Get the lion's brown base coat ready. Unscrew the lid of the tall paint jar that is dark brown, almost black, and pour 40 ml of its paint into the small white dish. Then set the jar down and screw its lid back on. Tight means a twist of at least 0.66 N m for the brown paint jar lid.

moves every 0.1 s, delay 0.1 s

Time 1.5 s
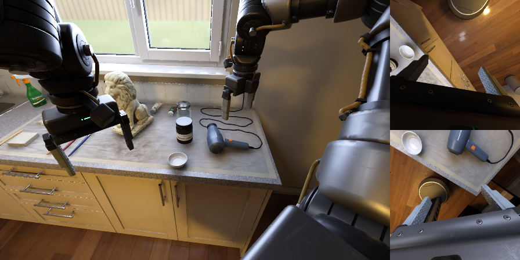C536 R535578379500600500578500562110e582497338 L449572320500600500422500438110e436485252

hold
R500502500 L500502500
R500508500e500508500 L500508500e500508500
R500516500e500517500 L500516500e500517500
R500524500e500523500 L500524500e500523500
R499528500e501525502 L500528500e499524502
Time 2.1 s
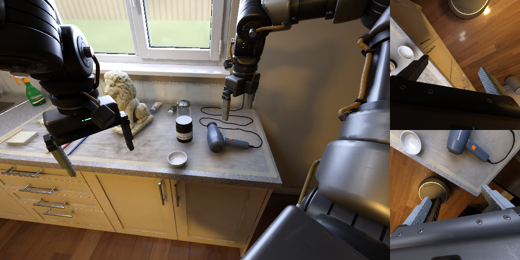C536 R535578379500600500578500562110e582497338 L449572320500600500422500438110e436485253

R500526499e501524502 L500526500e499523501
R500522499e500522500 L500522499e500522500
R500520500e500521499 L500520499e500521499
R500520499e500521500 L500521499e500521500
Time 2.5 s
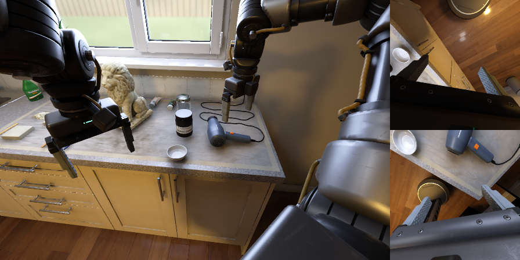C536 R535580379500600500578500562110e582498338 L449574320500600500422500438110e436485253

R500521499e500522500 L499522500e500522500
R500521500e500521499 L499521500e500522500
R500517501e499520498 L500517500e501521498
R500510500e499514498 L500510500e501514498
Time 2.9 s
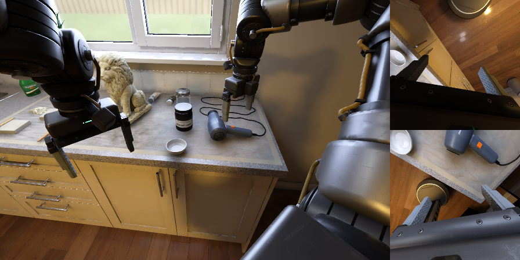C536 R535580379500600500578500562110e582497338 L449574320500600500422500438110e436485253

hold
L500499499
hold
hold
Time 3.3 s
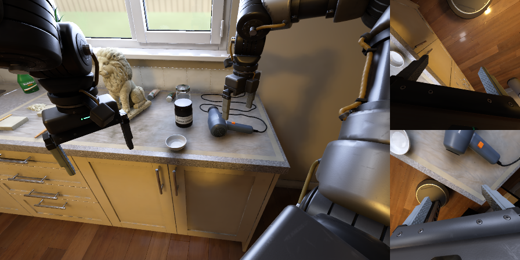C536 R535578379500600500578500562110e582497338 L449572320500600500422500438110e436485252

hold
R496500503501500501500 L502501501499497498500
R491501508502500501500 L505502501497493496500
R483501516503500503500 L510505503494486493500
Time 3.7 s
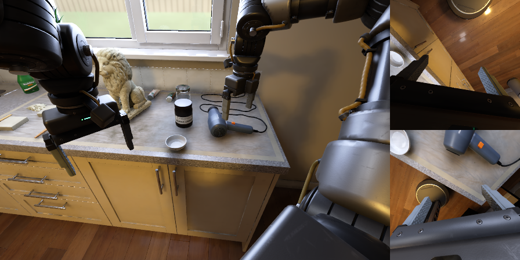C536 R535578380499600500578500562110e582497338 L449572320501600499423500437110e435485253

R476502522505500504500 L514507504491481490500
R471503527506500505500 L517508506490478488500
R470503529507500505500 L518508506490477486500
R470502529507500505500 L519508506491476485500
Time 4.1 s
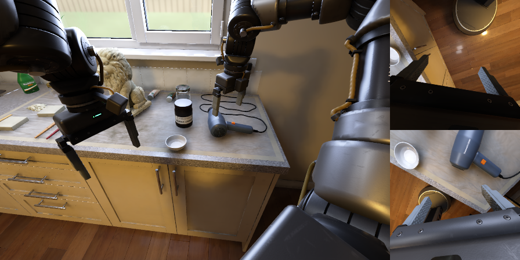C536 R526579388495600506578500562110e576498341 L455574321514599491440501420110e430491259

R470501528507500505500 L518507507493476485500
R469502528507500506500 L519507508494476484500
R470502528507500506500 L519507509496476483500
R470502529507500506500 L519507509497476483500
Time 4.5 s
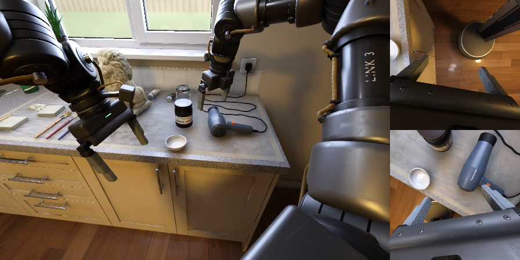C536 R514580400488598515578500562110e568500346 L463577325538592489471501404110e416502264

R470501529507500505500 L518506510499476483500
R469501528507500505500e483514513 L518505510500477483500
R470501528507500506500e484516514 L518505511502476483500
R472502528507500506500e484514512 L517505512503476483500
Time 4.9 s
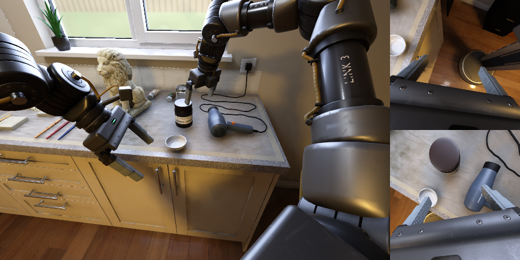C536 R502580412481595524578500562110e560504351 L470580329560580503505501400110e399516265

R474501526507500505500e483510509 L518506514505476483500
R480501519505500503500 L518509516506477483500
R487500512503500502500 L520512518507477483500
R494500506502500502500 L523518521509477483500
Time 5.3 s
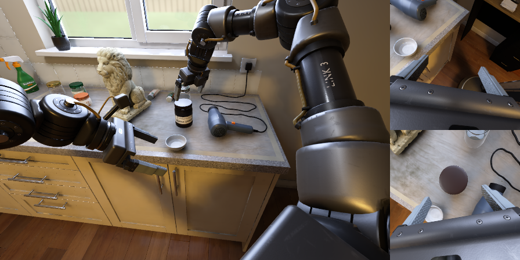C536 R492581421475592532578500562110e553508355 L477583334572563530537501407110e387532264

L524522524511478484500
R501500500 L525525526513478484500
L523525527514478485500
L521525525514479487500
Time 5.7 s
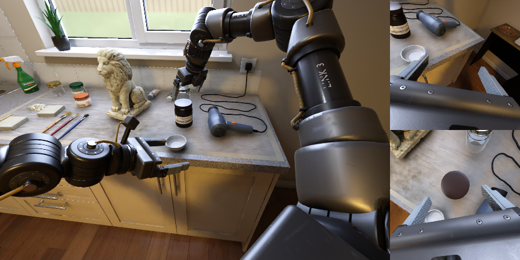C536 R490581423474591533578500562110e552509355 L486591344570540559565500424110e386555268

L519523522513480489500
L516518516511485492500
L511512510508489495500
L504505505
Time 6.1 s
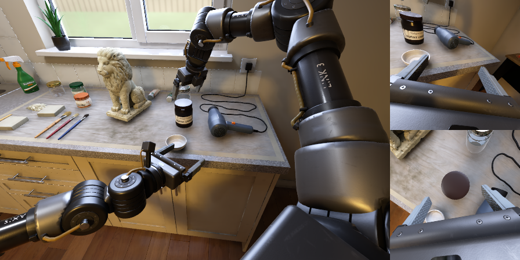C536 R490581423474591533578500562110e553509355 L494600353556518581583499444110e395582272

L502502501
hold
hold
hold
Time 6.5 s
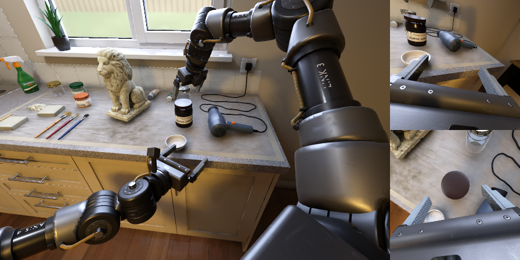C536 R490581423474591533578500562110e553509355 L495601355552514584585500447110e398587272

R499504501
R497510503 L500500500
R494519507
R492525510500500500484
R492526509
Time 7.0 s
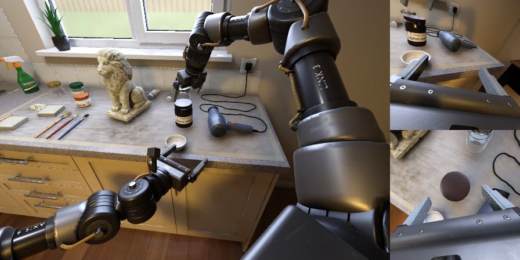C536 R489585425474591533578500562110e551511357 L495601355552514584585500447110e398587272

R493522508
R496515505
R498509503
hold
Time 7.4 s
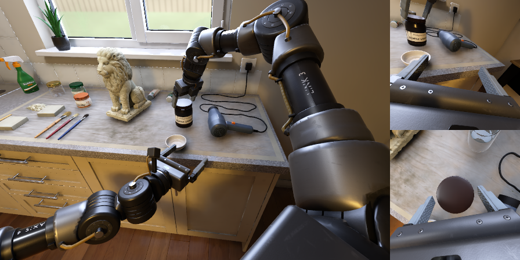C536 R486594428474591533578500562094e547517360 L495601355552514584585500447110e398587272

hold
hold
R499500499500500500460
R499500499500500500460
R500500500500500499460
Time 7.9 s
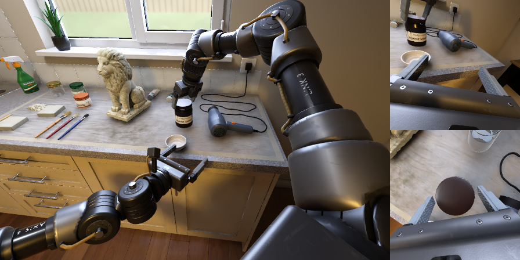C536 R486595428474591533578500562094e547517360 L495601355552514584585500447110e398587272

R500499500500500500460
R500499500500500500490
R500499500500500500490
R500497500500500500490
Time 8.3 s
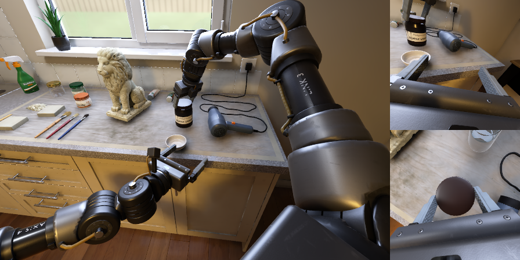C536 R486595428474591533578500562079e547517360 L495601355552514584585500447110e398587272

R500493499
R500485499
R500476499
R500474499501500500500
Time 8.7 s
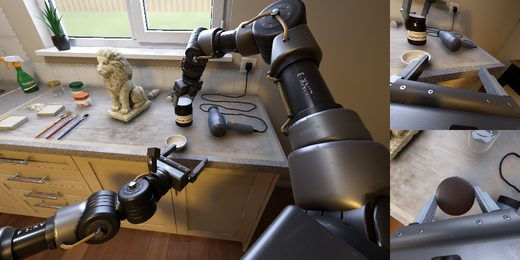C536 R486593428474591532578500562079e546516359 L495602355552514584585500447110e398587272

R500479499
R500487499
hold
hold
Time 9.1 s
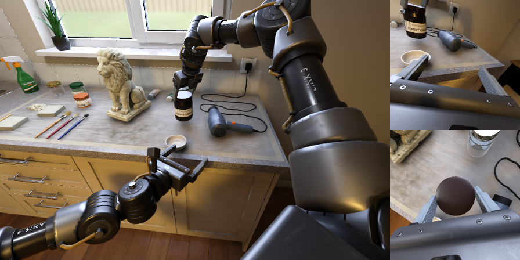C536 R486585428474591533578500562079e546512358 L495601355552514584585500447110e398587272

R500498499
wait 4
R500497499
hold
hold
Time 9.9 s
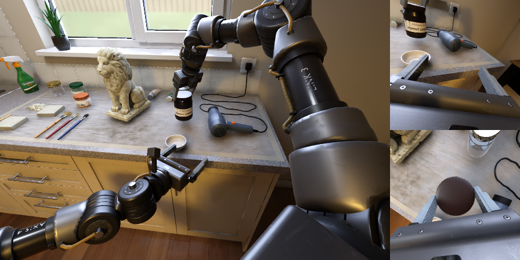C536 R486585428474591533578500562079e546512357 L495602355552514584585500447110e398587272

hold
R500496492
R501494484
R502491470
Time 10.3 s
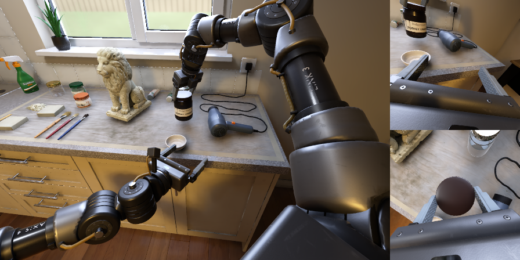C536 R486585426474591533578500562079e546512357 L495602355552514584585500447110e398587272

R503489459
R507489451e532491492
R512491450e534496493
R518495451
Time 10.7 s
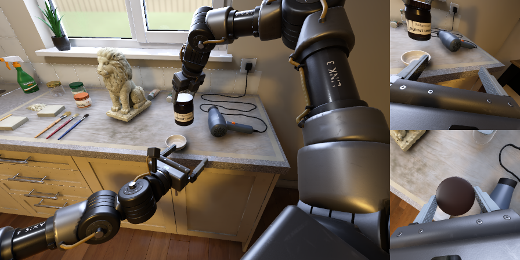C536 R488581410474590534579499562079e556507354 L495601355552514584585500447110e399587272

R523499453
R527503455
R531506458
R534510463
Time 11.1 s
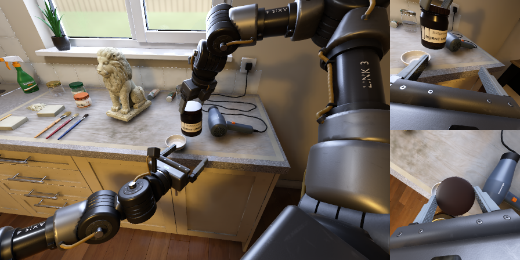C536 R497582392474590534578500562079e571506350 L495601355552514584585500447110e398587272

R533514470
R526519479
R518522485
R509521492
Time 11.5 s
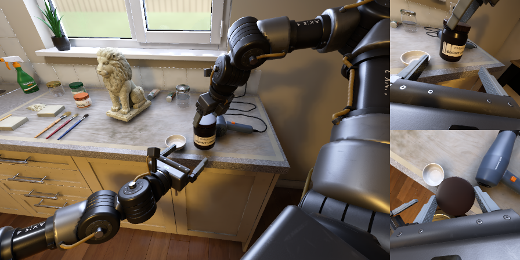C536 R509588381474590534578500562079e585511347 L495601355552514584585500447110e398587272

R503517497
R500510499
R500504499
R500500499
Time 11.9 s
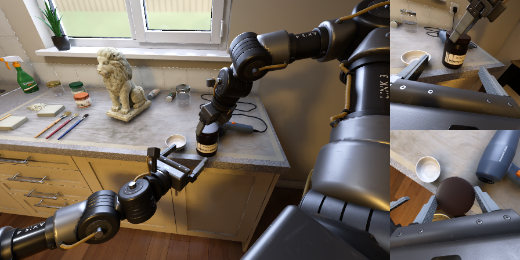C536 R510595379474591533578500562079e587514349 L495601355552514584585500447110e398587272

hold
hold
R500499499
R500501499500500500515
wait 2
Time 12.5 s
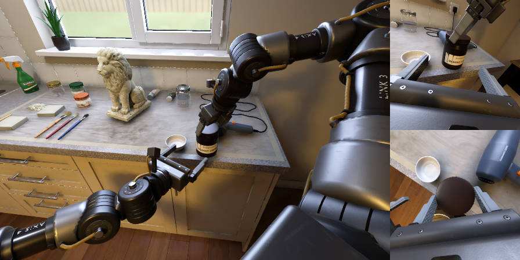C536 R510595380474591533578500562079e587515349 L495601355552514584585500447110e398587272

hold
hold
R500500500
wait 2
L500500501
R500500500497501497500 L503501505
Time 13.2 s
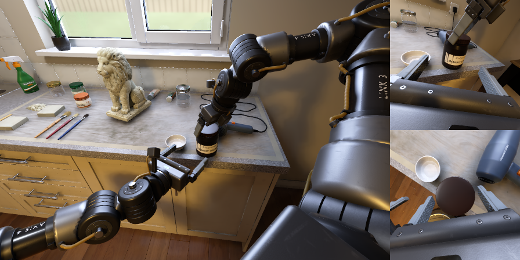C536 R510595380474591533578500562094e587515349 L495601355552514584585500447110e398587272

R500500500493502495500 L507502511
R500499500489504492500 L514504521
R500499499485505489500 L519506531
R500499499483506488500 L523507537e536498517
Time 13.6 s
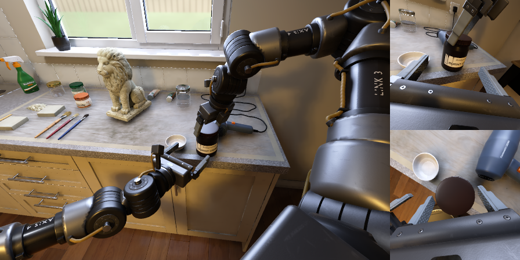C536 R511595380481595526580500560094e581512350 L498602359552514584585500447110e403587275

R500500500484506489500 L524507538
R500499500487505491500 L524506538500499500500
R500499499490503493500 L522506535
R500499499 L517505526
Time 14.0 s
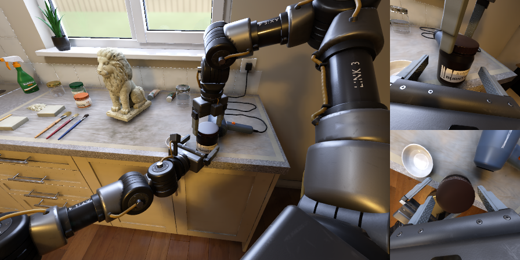C536 R511596379497600505585500553094e567507352 L508605375552514584585500448110e419587281

R500500499498501499460 L511503517500500500460
R500499499500500500460 L505501508500500500460
R500499500500500500460 L501500502500500500460
R500499500500500500460 L499500500500500500460
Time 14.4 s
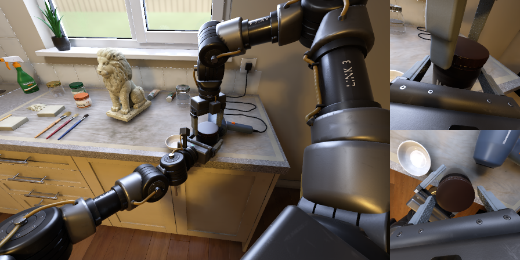C536 R511595379500600500586500552086e564506352 L513607383552514584585500448092e429587284

R500500500500500500490 L499500500500500500460
R500500500500500500490 L499500500500499500490
R500500500500500500490 L499500500500499500490
L499500500500500500490
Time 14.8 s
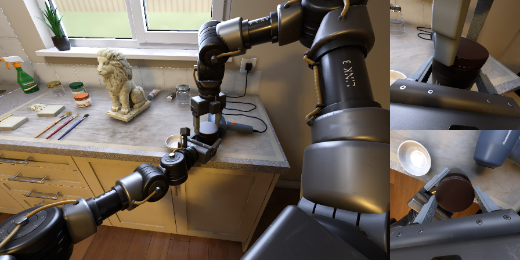C536 R511595379500600500585500552079e564506352 L513607383552514584585500448081e429587284

hold
hold
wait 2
R500500500500496500500
R500500500500491500500
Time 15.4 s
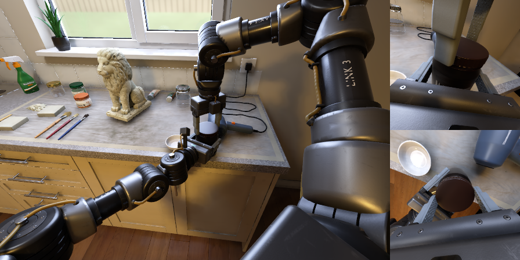C536 R511595379500600500585500552079e564506352 L513607383552514584585500448081e429587284

R501500500500485500500
R501500499500478500500
R501500499501471499500
R500500499501463499500
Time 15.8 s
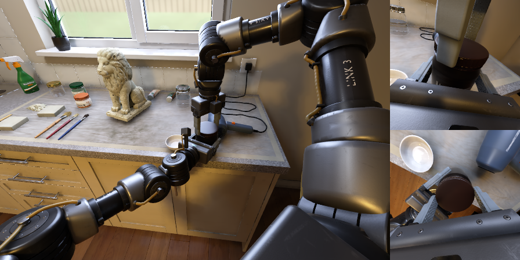C536 R510595380499600500577501563079e564506352 L513607383549514586587500451081e430588284

R500499499500454499500
R501499499500447500500e501502501
R501499500500444500500 L500500499500502500500
R501499500500444500500
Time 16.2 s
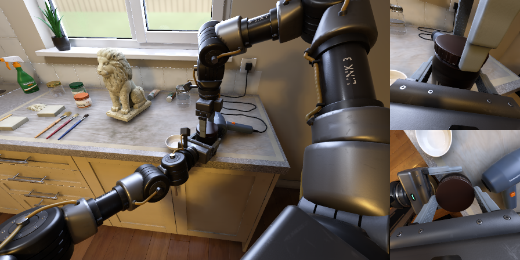C536 R510595379500600500530500596079e563504351 L513607383551514585585500448081e429587284

R500499500500445500500e500499500
R500499500500445500500e502503502
R500499500500444500500
R501499500500445500500
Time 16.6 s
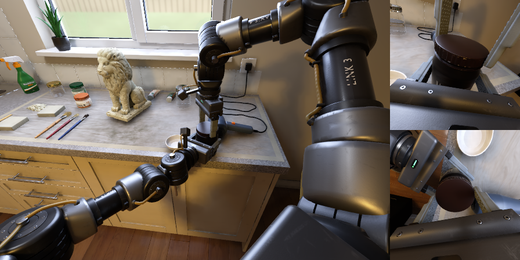C536 R510595379500600500453500588079e564505351 L513607383551514585585500448081e429587284

R500499500500444500500e501501500
R500499500500445500500
R501499500500444500500e500500500
R501499500500444500500
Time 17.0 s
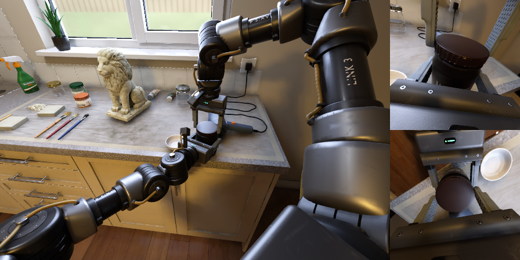C536 R510595379500600500405500530079e563504351 L513607383551514585585500448081e429587284

R501499500500444500500e501502502
R500499500500444500500
R500499500500445500500e499499499
R500499500500445500500e500501500
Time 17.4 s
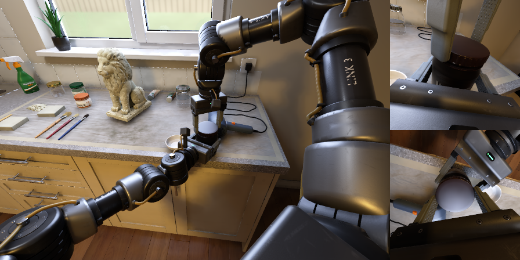C536 R511595379500600500411500454079e563505351 L513607383551514585585500448081e429588284

R500499500500445500500e501503501
R500499500500444500500
R500499500500444500500e499499500
R500499500500444500500e501502502
